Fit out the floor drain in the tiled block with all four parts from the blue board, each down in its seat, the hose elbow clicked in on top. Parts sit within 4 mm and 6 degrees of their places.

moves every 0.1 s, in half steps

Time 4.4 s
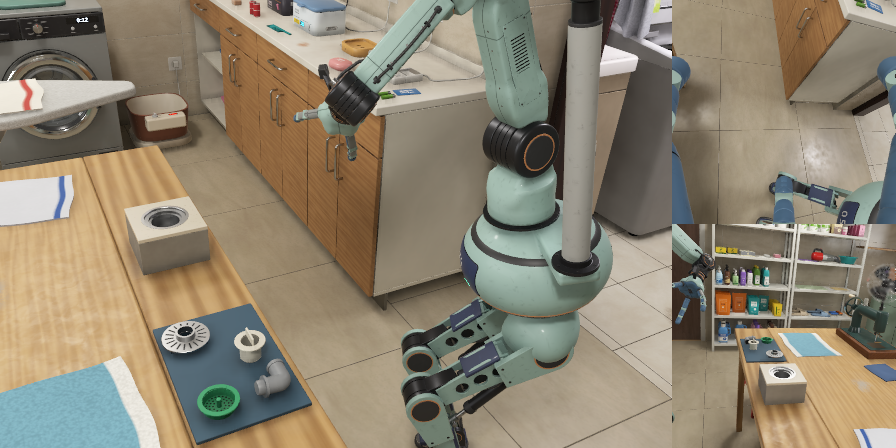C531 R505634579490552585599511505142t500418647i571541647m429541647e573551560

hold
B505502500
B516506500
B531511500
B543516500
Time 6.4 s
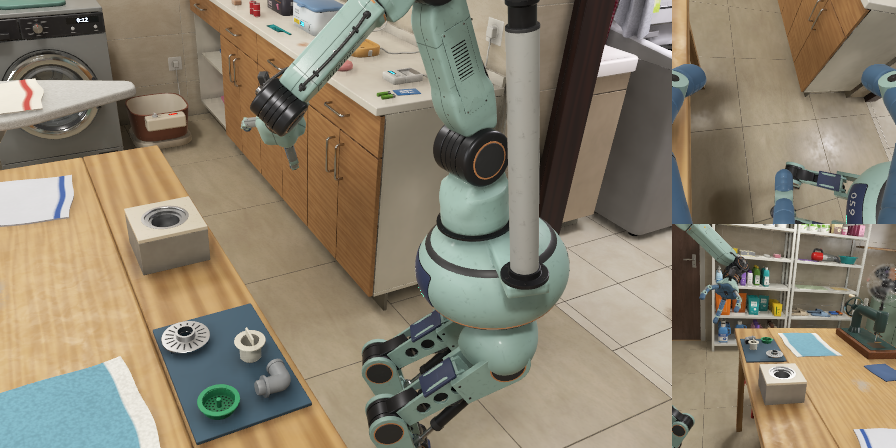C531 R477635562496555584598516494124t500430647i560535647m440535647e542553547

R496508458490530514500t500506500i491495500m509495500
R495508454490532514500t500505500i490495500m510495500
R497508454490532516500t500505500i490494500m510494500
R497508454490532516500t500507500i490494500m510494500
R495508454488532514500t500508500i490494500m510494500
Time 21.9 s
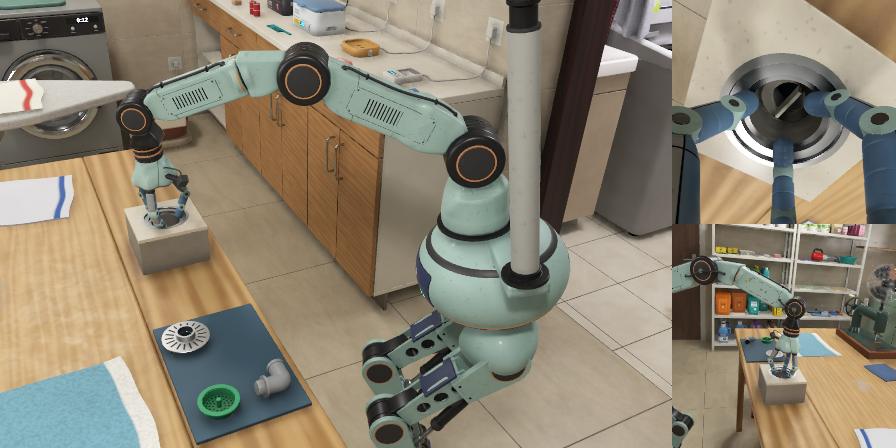C531 R410686564508600506410510457043t500469648i525513647m475514647e489602557

Rt500504498i506504501m494504501
R498508498t500511496i491496497m508496497
Rt500515494i484492494m516491494
R500506500t500514495i481491492m519490492
R502498502i487493494m513493494
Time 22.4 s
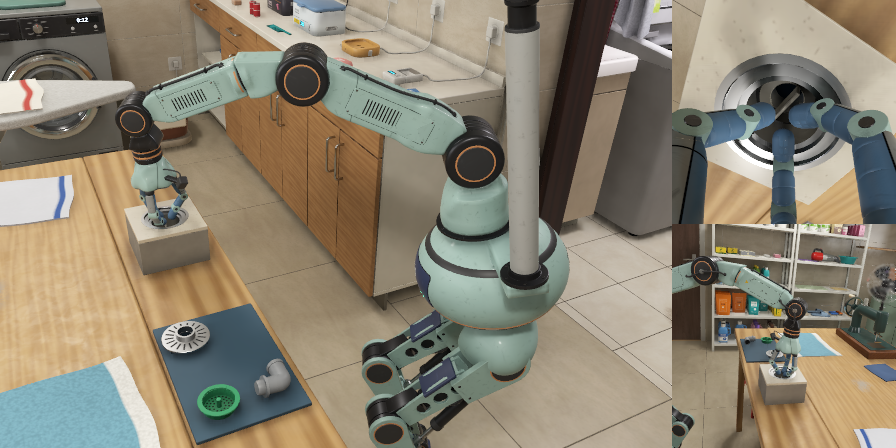C531 R410687564508599506410510457009t500485642i510505641m490505641e489602557

Rt500492504i509506505m492505505
R500500500t500490505i513508507
hold
Rt500499501i502501502m498502502
R500490500t500510500i493496500m504498500
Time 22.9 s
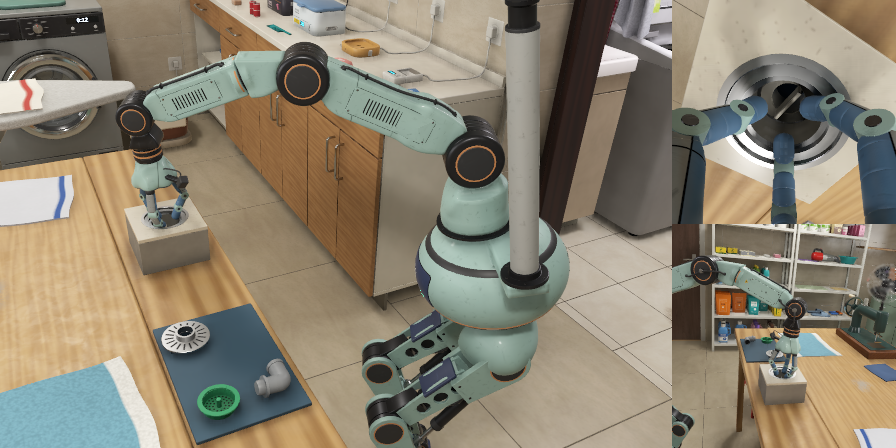C531 R410686564508599506410510457029t500477647i519511647m481511647e489602557

R500476500t500505500i492495500
R503458493500500502500t500505500i495497500m504497500
R506440485499500504500t500504500i497498500m504498500
R517446461495498511500i498499500m504498500
R534470430493498519500t500504499i494497498m505498498
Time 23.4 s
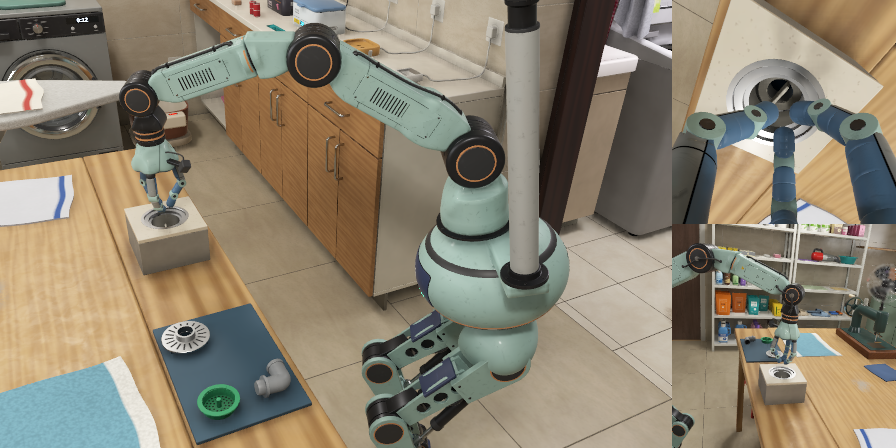C531 R413674558502600504410503456012t500487647i512507647m487507647e494592556

R544488411490498526500t500501500i499500500m501500500
R547494406490498528500m501499500
R545496407490498526500i502501501
R545498407488496526500
R545498407488496526500
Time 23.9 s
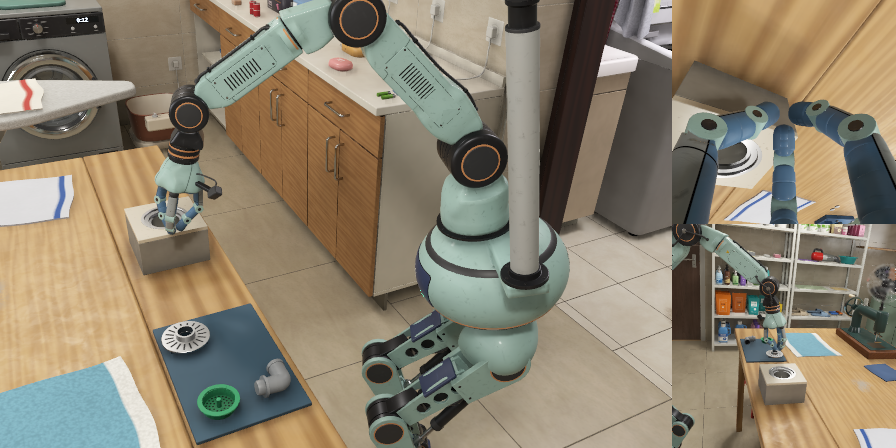C531 R424673532476597494414476455010t500487647i511507647m489506646e512571548

R545498407490498526500
R543500407489498522500
R543504407491496520500
R543506407492496515500
R543508405493496509500
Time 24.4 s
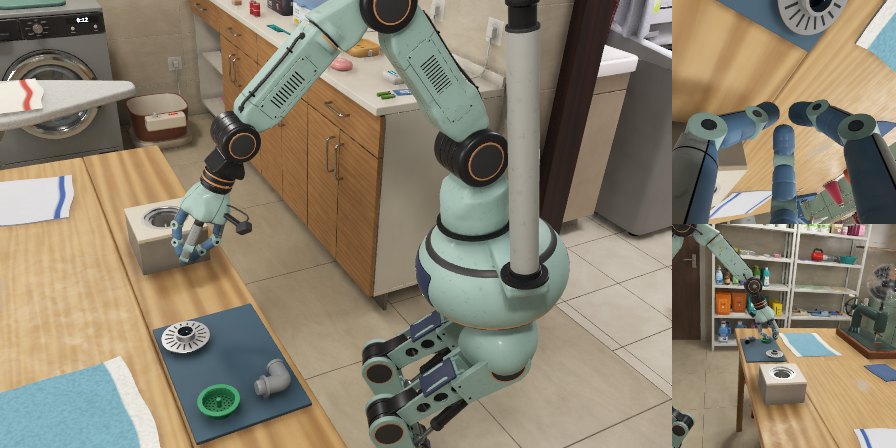C531 R435674505459590486422457455010t500487647i511507647m489506646e523563542

R541510407495496505500
R541514407494496501500
R539516407495496497500
R539518407497496492500
R541520407499494490500
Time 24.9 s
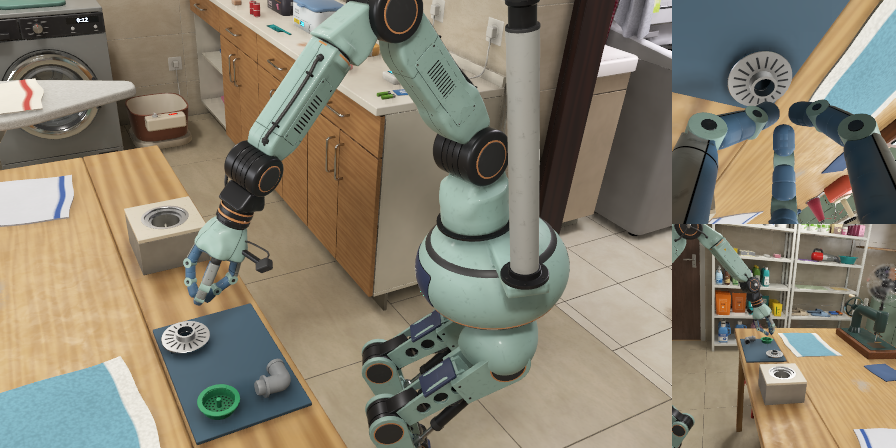C531 R446678479461590481422457454010t500487647i511507647m489506646e523565532

R539518407499494490500
R539520407499496490500
R539522409497496490500
R536524416497494490500
R532526425499494490500
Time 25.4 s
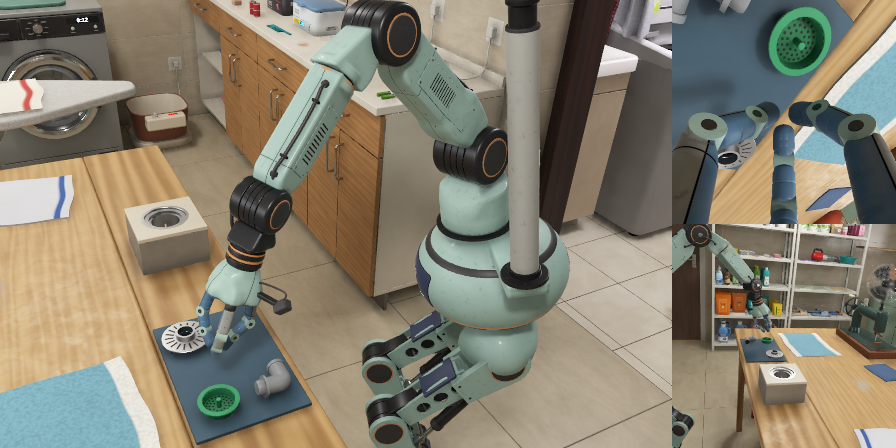C531 R457684454471593479421464451010t500487647i511507647m489506646e522572519

R526522442499496492500
R518516459497498494500
R509510478
hold
hold
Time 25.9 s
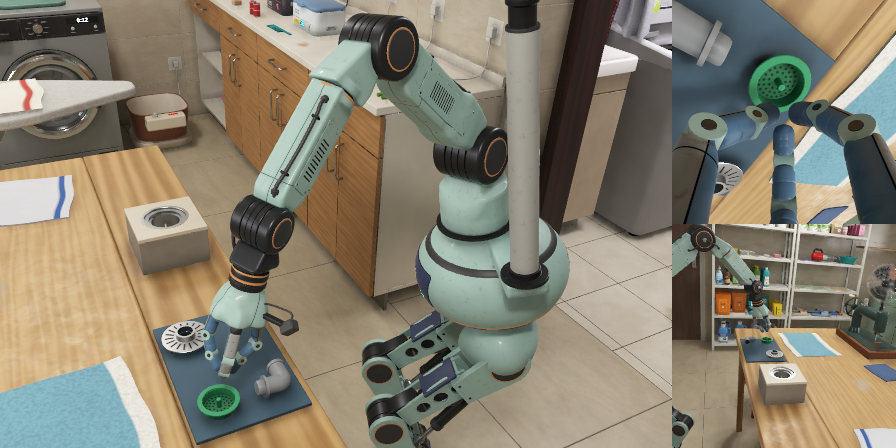C531 R460687447474594477420466450010t500487647i511507647m489506646e521576513

hold
hold
R498504498503500495500
R495510497509500491500
R493516491512500486500
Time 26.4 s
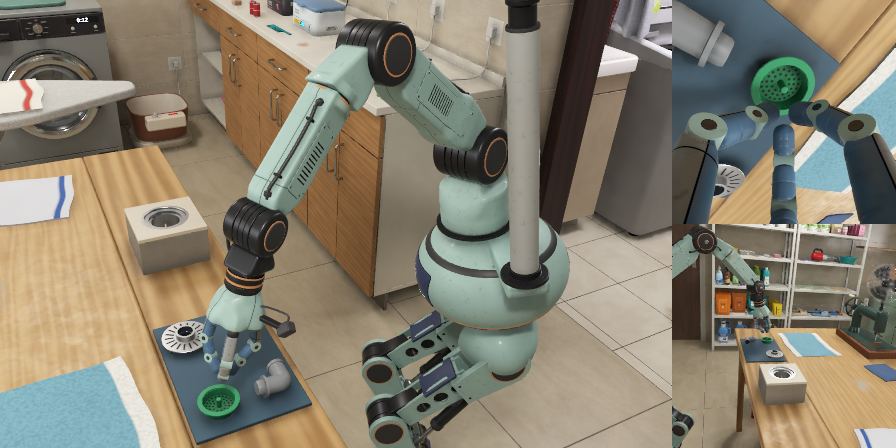C531 R460689446479596481419472449010t500487647i511507647m489506646e520578512

R488522490518498481500
R488526488519498479500
R488526488519500479500
R490526489518500481500
R493524493512500486500
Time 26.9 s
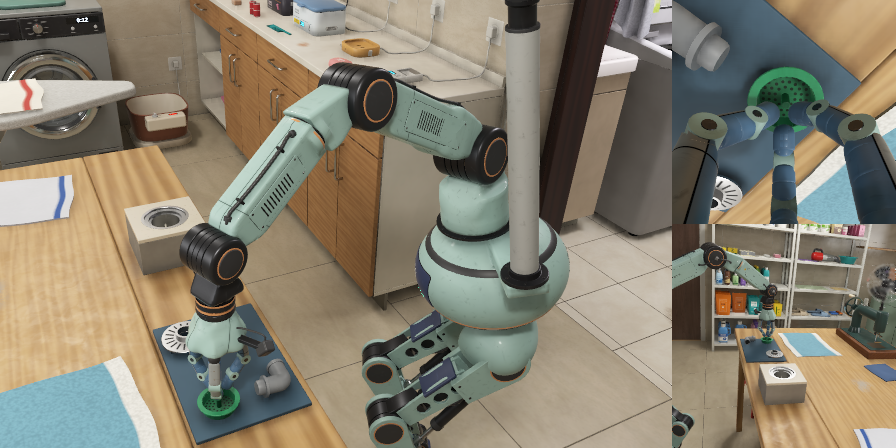C531 R457696444497600498416496445010t500487647i511507647m489506646e512593503

R495524495507500493500
R498524498504500497500
R500522500
R500518500500500500500
R500512500
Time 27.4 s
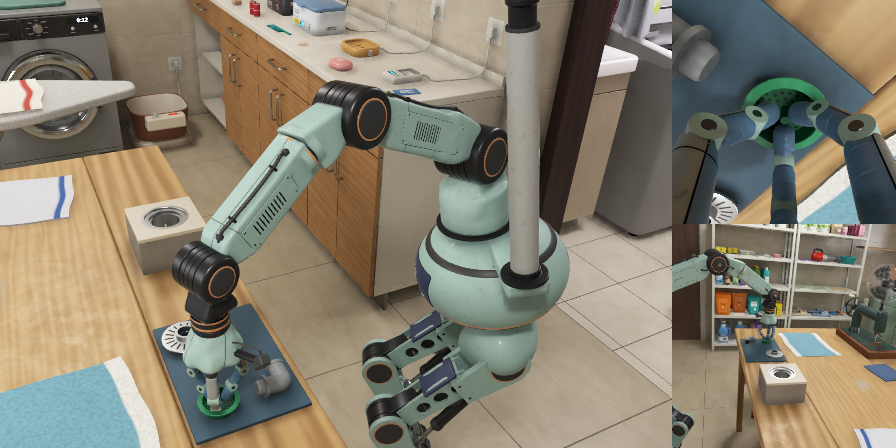C531 R457701443500600500416500445010t500487647i511507647m489506646e510600500

hold
hold
Rm499501501
hold
Rt500505500i496497500m504498500
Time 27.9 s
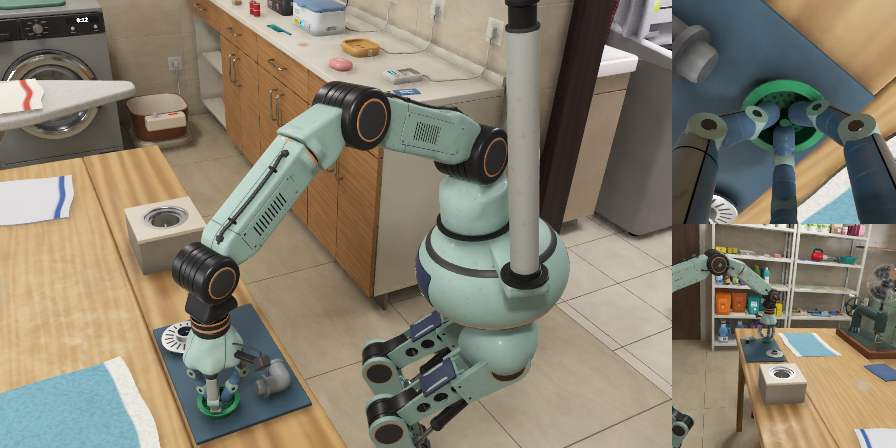C531 R457701443500600500416500445010t500487647i511507647m489506647e510601500

hold
Rt500505500i495497500m505497500
Rt500503499i496498498m503498499
Rt500507495i490494493m509495494
Rt500512492i485491489m515491489
Rt500514492i483490488m516491488
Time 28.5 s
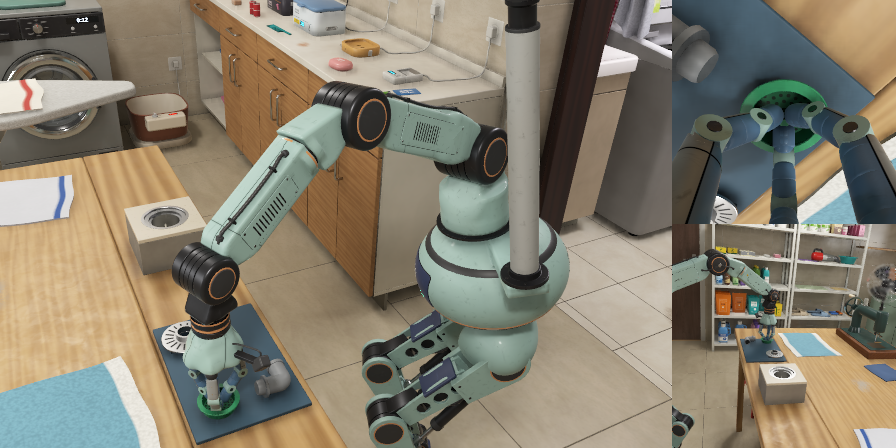C531 R457702443500600500416500445003t500491646i508505646m492504646e510601500

Rt500513493i484491489
R500496500m515492490
R500484500
R500468500
R495448509
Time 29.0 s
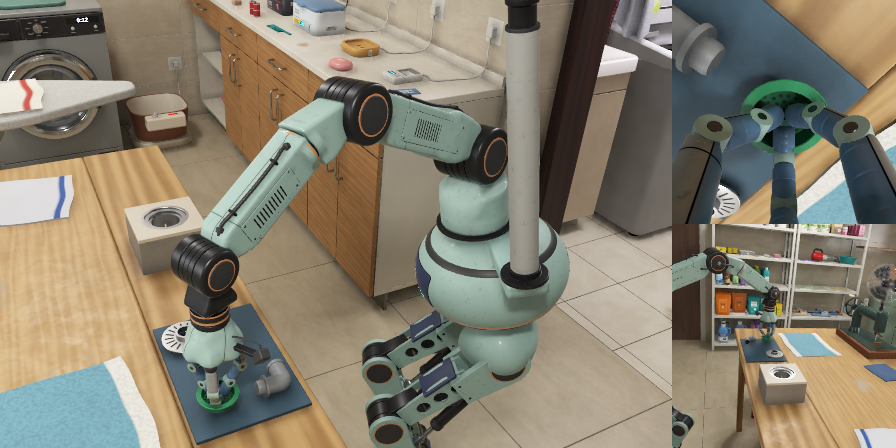C531 R457697444500600500416500445002t500491646i508505646m492504646e511599501

R489432524
R479438553
R469454579
R463472592
R461482596
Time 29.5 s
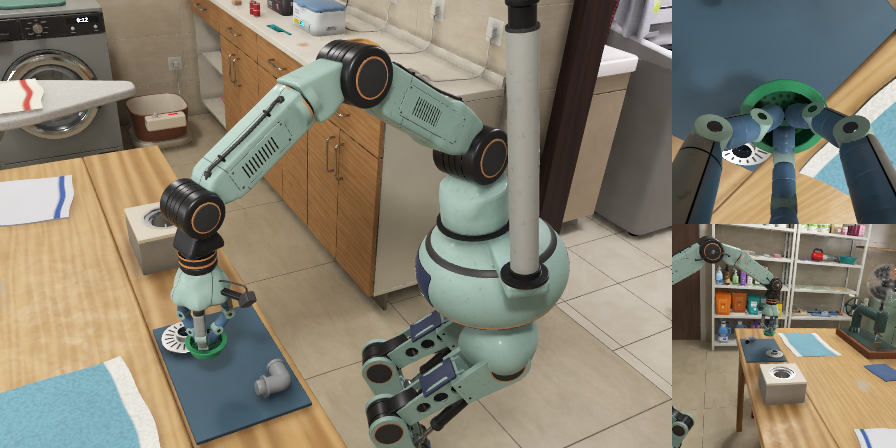C531 R450684462499600500416499445002t500491646i508505646m492504646e511587512

R461486596
R462486598
R462486598
R461486596
R462488598
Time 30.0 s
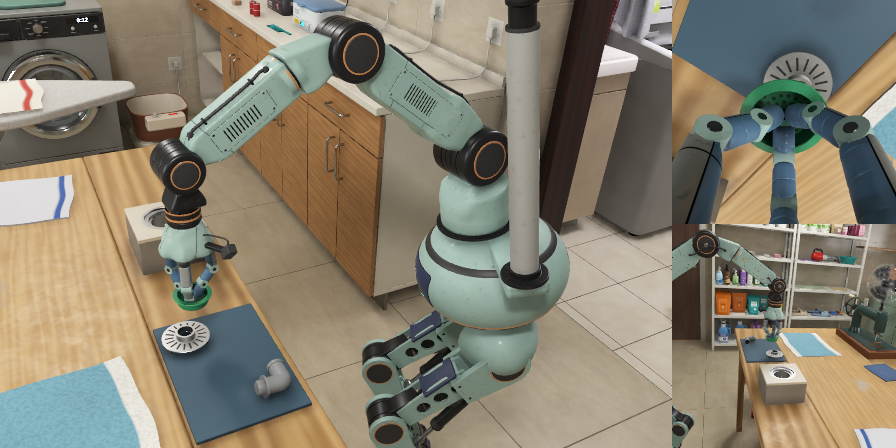C531 R439680490500600500416499445002t500491646i508505646m492504646e508581526

R463488596
R461486596
R461484596500500500500
R462486598
R461488596
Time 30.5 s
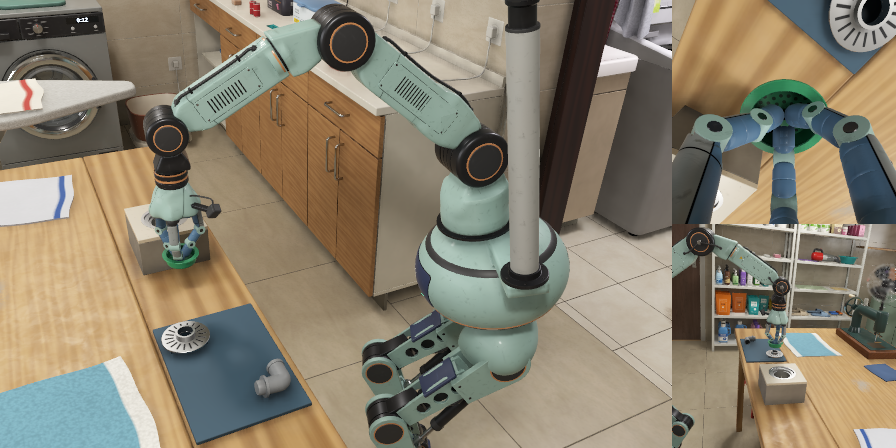C531 R429676517500600499416499445002t500491646i508505646m492504646e506579538

R461490596
R461492596
R462494598
R460496599i484490489
R461502596
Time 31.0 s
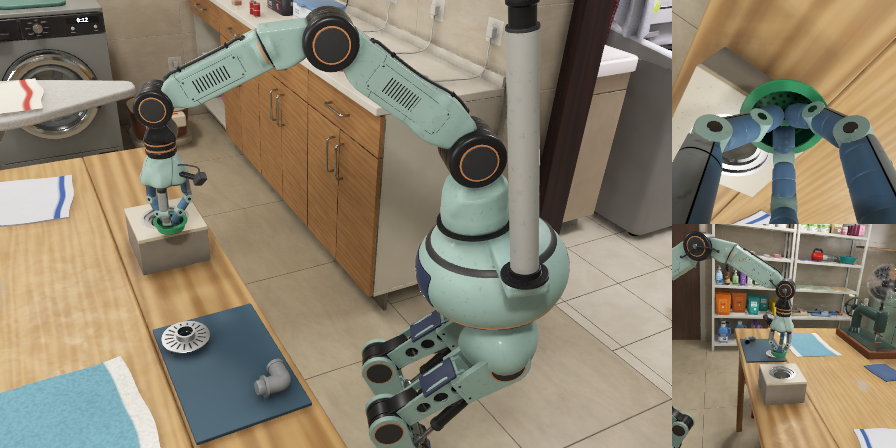C531 R418674544500600500416500445002t500491646i508505646m492504646e501583549

R461504596
R464506590
R469508577500500500500
R481516551
R492520525
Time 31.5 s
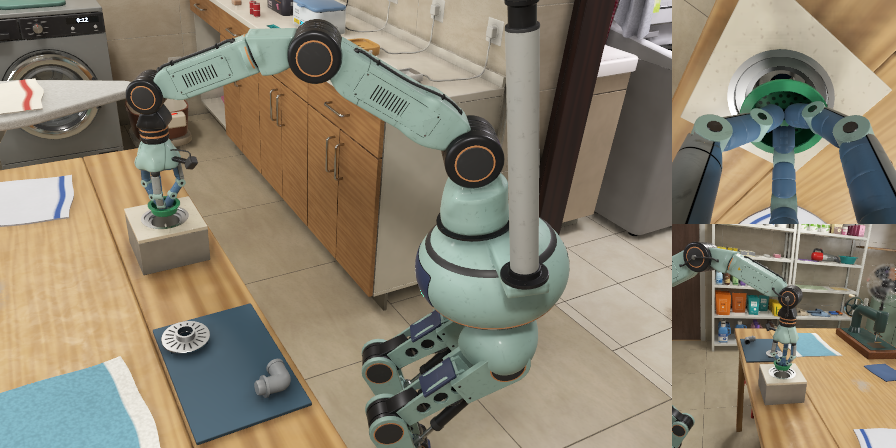C531 R411677564500600499416500445002t500491646i508505646m492504646e495591559

R495514509
R498504502
hold
hold
hold
R500504500
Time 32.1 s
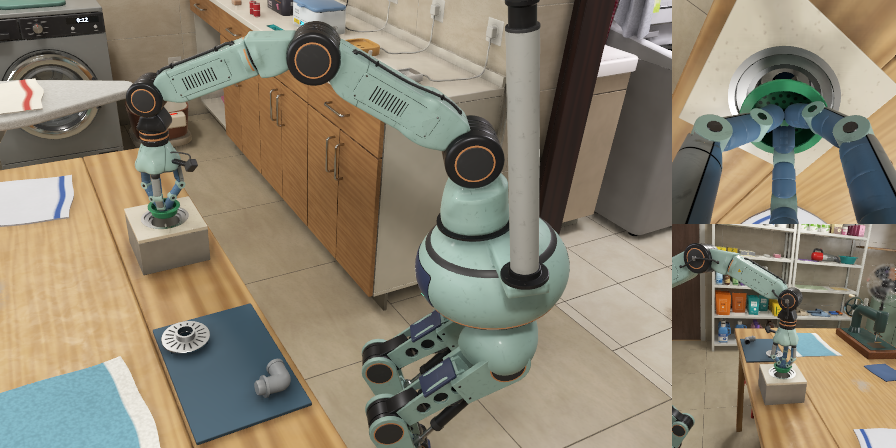C531 R411678564500600500416500445002t500491646i508505646m492504646e494592559

R500508500500500498500
R498510500
R498512500500500498500
R500512500
R500510500498500498500
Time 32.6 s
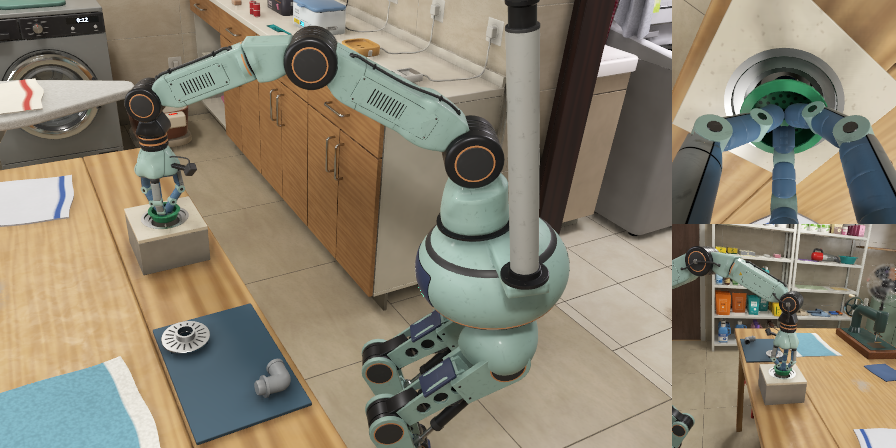C531 R411681564502600499416501445002t500491646i508505646m492504646e493595559

R500510500
R500510500
R500510500
R500512500
R500512500
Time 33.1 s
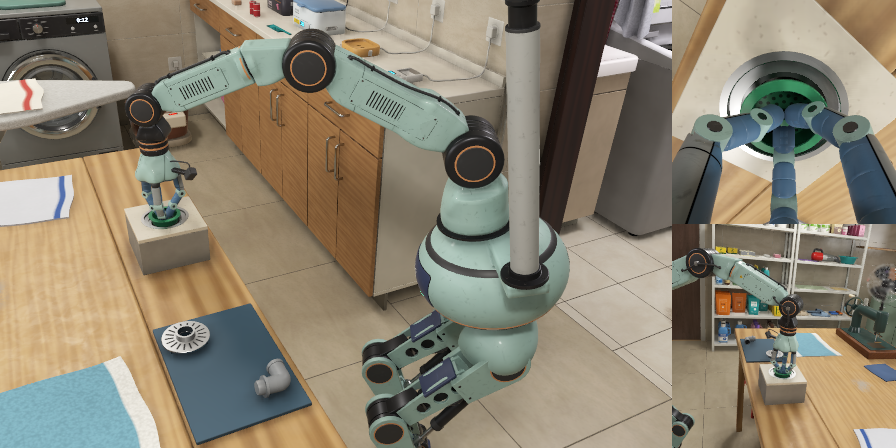C531 R410684564502600499416501445002t500491646i508505646m492504646e492596560

R500510500
R500510500
R500510500
R500510500
R500510500t500510495i488492492m511494493
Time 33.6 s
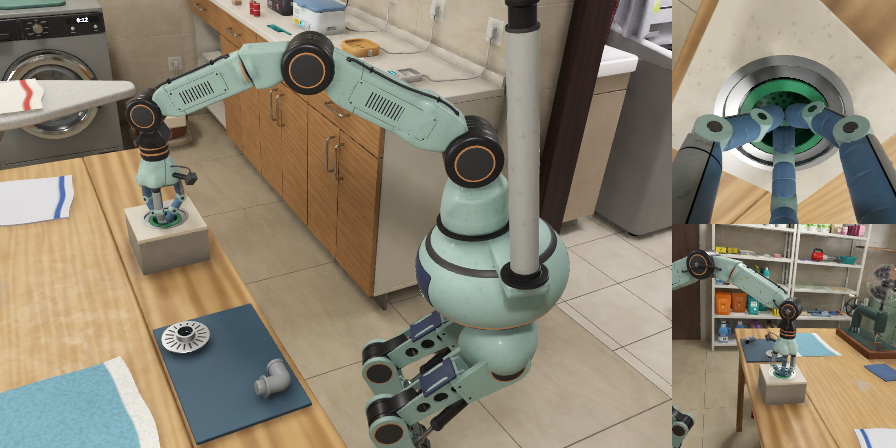C531 R410687564502600499416501445002t500491646i508505646m492504646e491597560

Rt500503499i496497498m504498498
Rt500499500i501501500m499501500
Rt500498500i501501500m498501500
hold
hold
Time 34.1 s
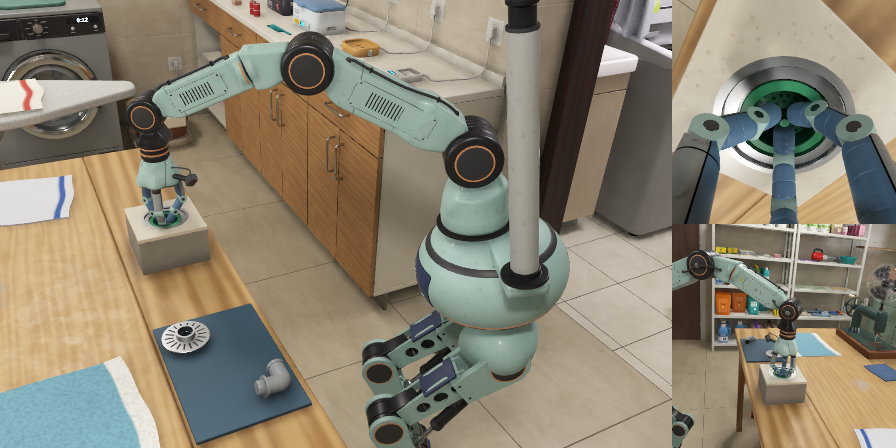C531 R410688564502600499416501445007t500488647i510506647m490506646e491598560

hold
hold
hold
R500486500
R502466498t500495500i505503500m496503500
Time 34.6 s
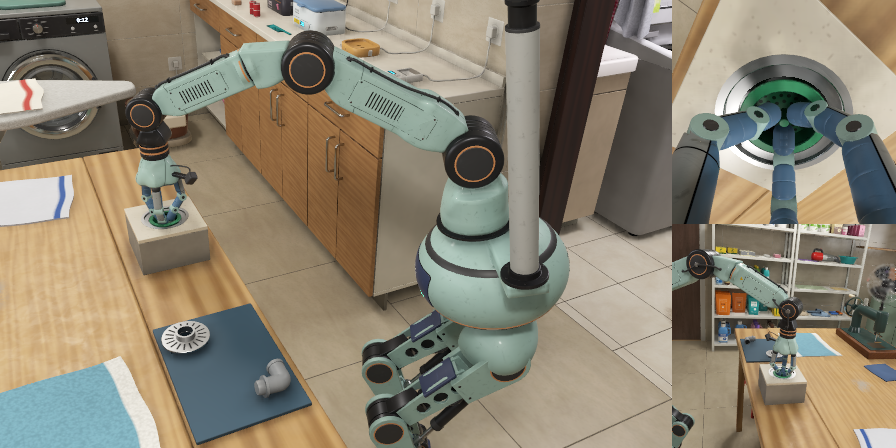C531 R410686564502600499416501445007t500488647i510506647m490506646e491597560

R505444491500500502500t500482500i516509500m485509500
R509434480499500508500t500482500i516509500m484509500
R519450451497500521500t500487500
R533476422496500531500
R541490409495498535500
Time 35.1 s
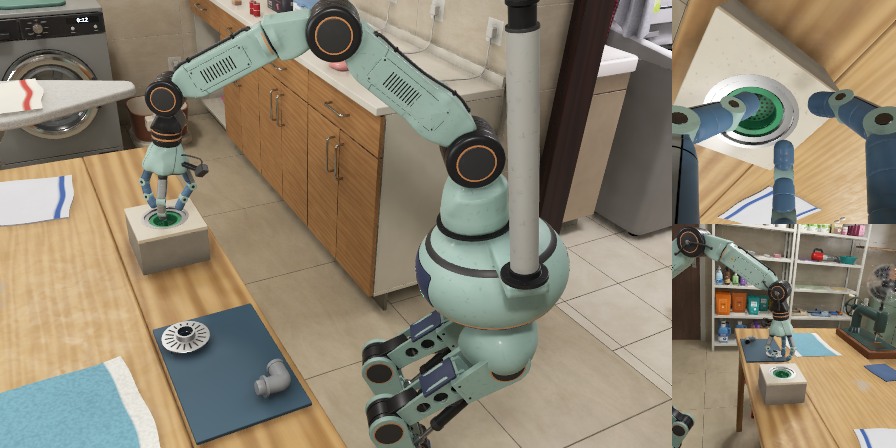C531 R415674551484599497418485445044t500470647i526515647m474515646e503580555

R541496407495498535500m499501501
R541500407495498533500
R543504403494498529500
R541508403493498521500
R540512401494498515500
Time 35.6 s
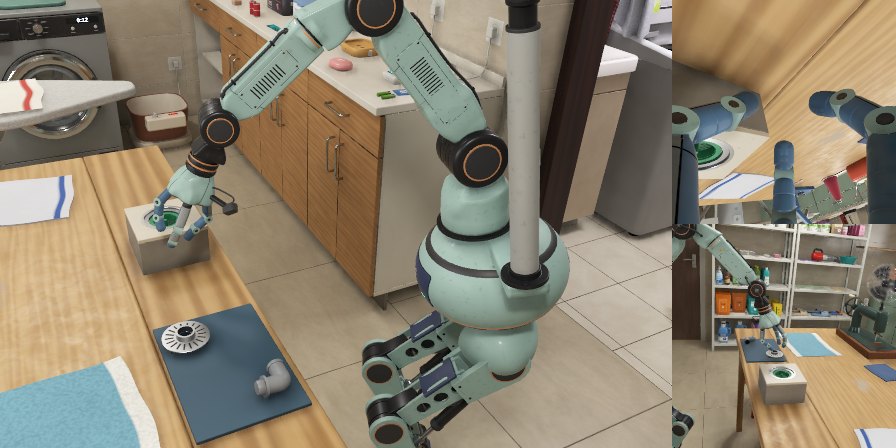C531 R426675525458591492426461445046t500469647i526515647m473516647e518566547

R538518402495496505500
R538522402495496495500
R537528406496496488500
R535530408496496486500
R532532415496496488500
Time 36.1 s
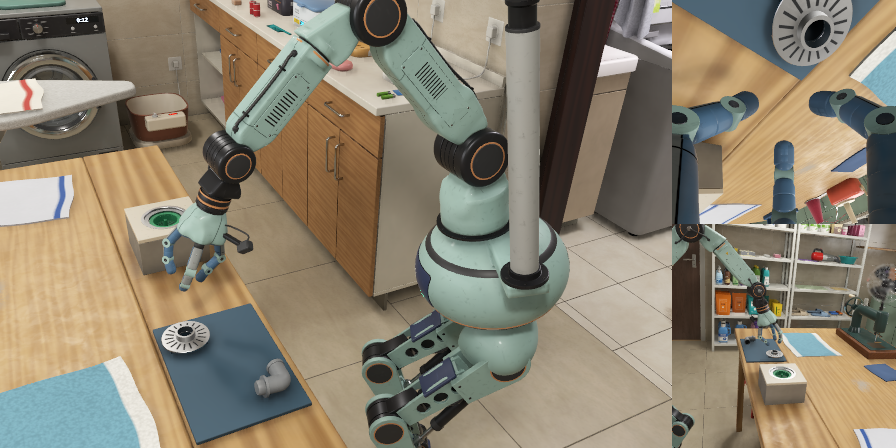C531 R436682498464593487426464444046t500469647i526515647m473516647e518568537

R529530423499496490500
R520522445499496492500
R513514466
R506506485498500498500
hold
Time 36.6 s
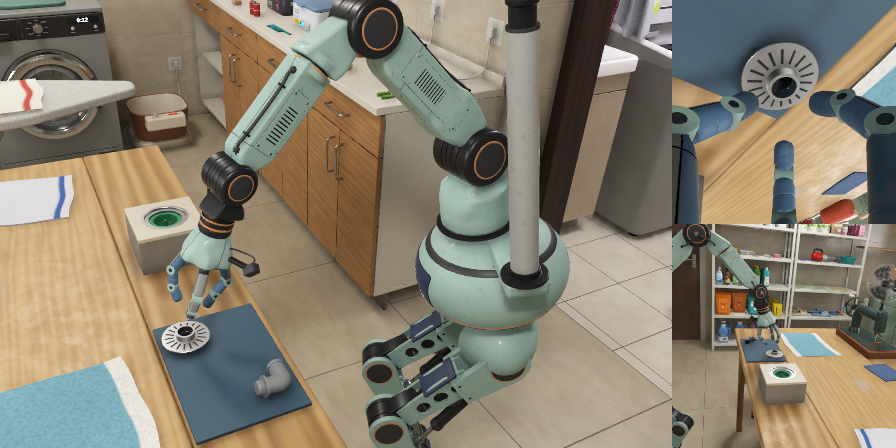C531 R440686487469594486425467443046t500469647i526515647m473516647e516572530

hold
R500500500
hold
R498504498503500495500
R493510497505500489500
R489518494508500483500
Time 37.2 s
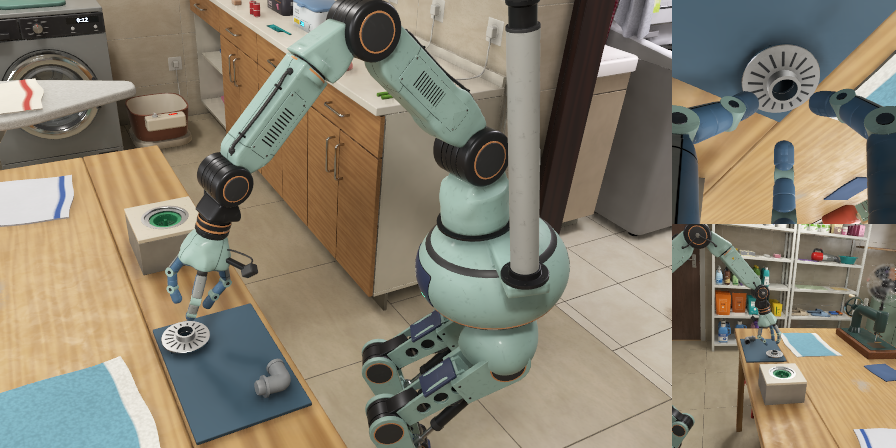C531 R440687487471595487424469443046t500469647i526515647m473516647e514573530

R485522492511498478500
R483524492512498474500
R483526492512500474500
R487526492511500478500
R491524495508500483500
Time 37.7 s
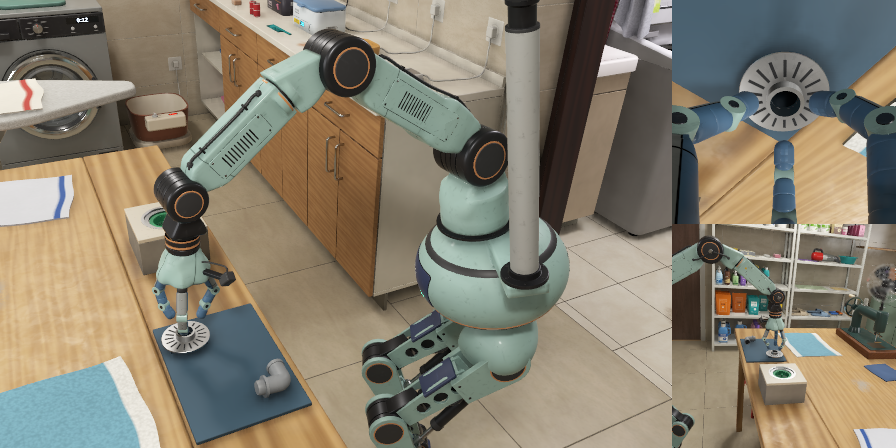C531 R436694485495600498420495440046t500469647i526515647m473516647e504587523

R493524497505500489500
R496524499503500495500
R500522500
R502520500
R500510500
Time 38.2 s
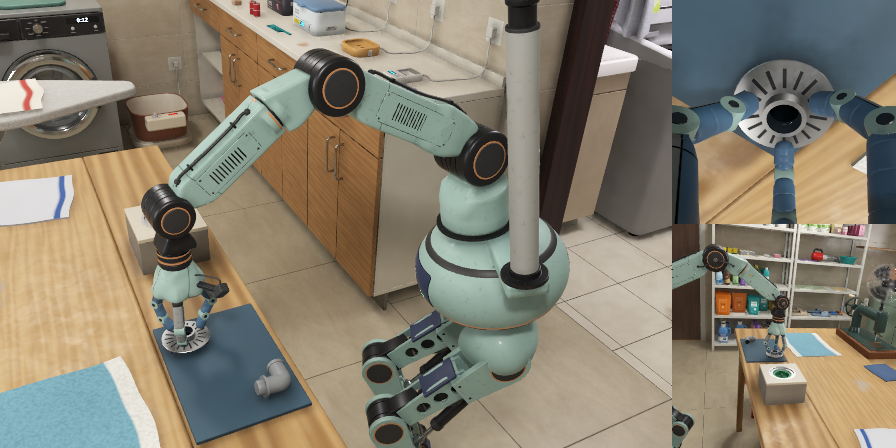C531 R435700484500600500420500440046t500469647i526515647m473516647e500594521

hold
hold
Rt500506500i495497500m506496500
Rt500512500i490494500m511493500
Rt500509500i492496500m508495500
Rt500505498i494497497m507496497
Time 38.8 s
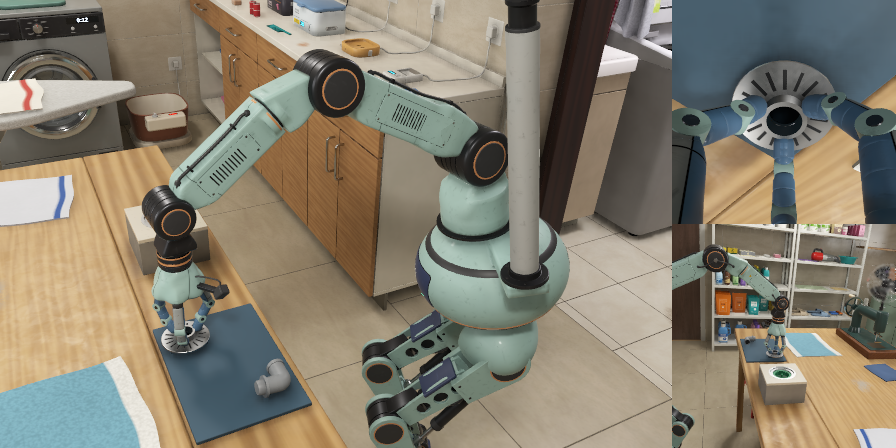C531 R435700484500600500420500440032t500476647i521512647m479512648e500594521

Rt500509495i487493493m512493493
Rt500515492i481488489m519489488
Rm519489489
hold
R500498500i481489490
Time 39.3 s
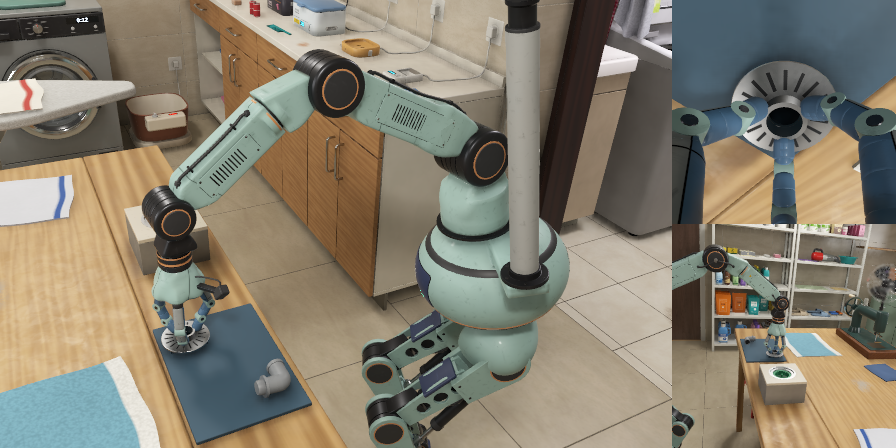C531 R435700484500600500420500440029t500478646i520511646m481511646e500594521

R500484500
R498466502
R495444511
R492428525
R483434553
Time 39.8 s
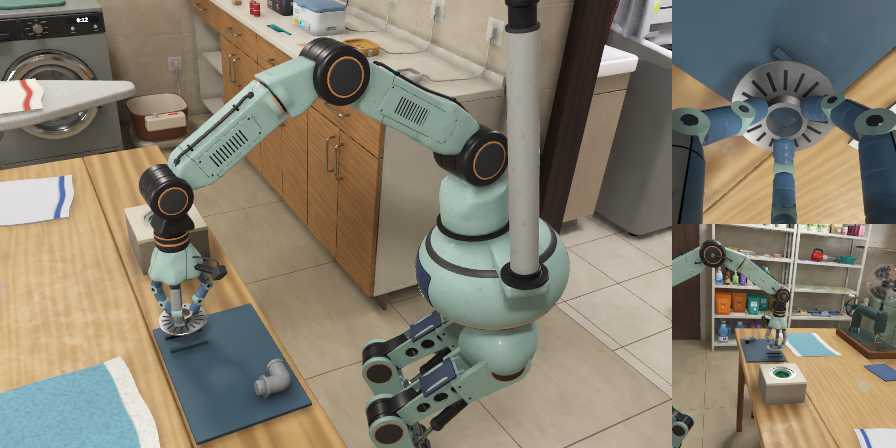C531 R434689487500600500420500440029t500478646i520511646m481511646e503589524

R473448581
R469464593
R468474598
R466478600500500500500
R468478600
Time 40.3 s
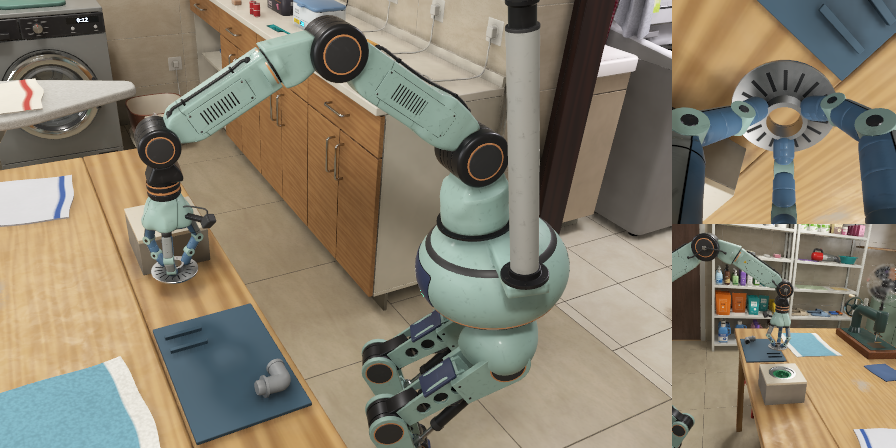C531 R427679512500600500420500440029t500478646i520511646m481511646e503583537

R468480602
R468484602500500500500
R466488602
R466492602
R466498602
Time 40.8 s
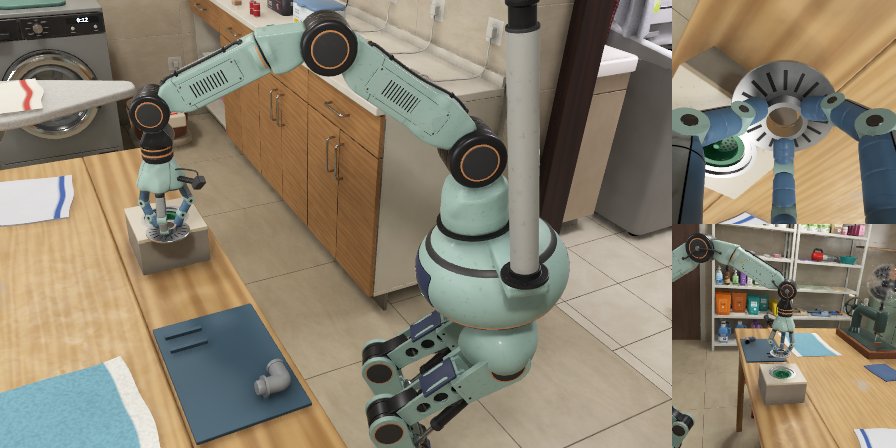C531 R418675540500600499420500440029t500478646i520511646m481511646e499585549

R468502600
R471506593
R475508580
R481514553m517490491
R490518528
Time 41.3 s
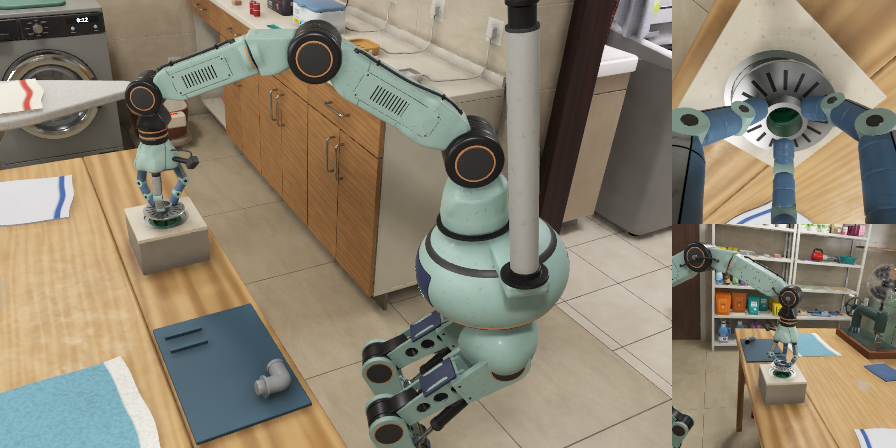C531 R411677563500600500420500440029t500478646i520511646m481511646e494592559

R497514510
hold
hold
hold
hold
R500502498
